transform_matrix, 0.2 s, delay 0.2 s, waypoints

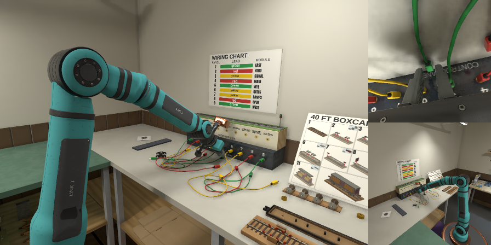R 709 -401 25, 58 -41 -71, 58 82 0, 21. Camera -335 -447 417, 95 22 -21, 22 -97 0
matrix: -0.578 0.576 0.579 0.709 0.408 0.818 -0.406 -0.401 -0.707 0.002 -0.708 0.025; gripper: 0.021

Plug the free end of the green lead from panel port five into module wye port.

matrix: -0.576 0.576 0.580 0.715 0.407 0.818 -0.407 -0.406 -0.709 0.002 -0.705 0.018
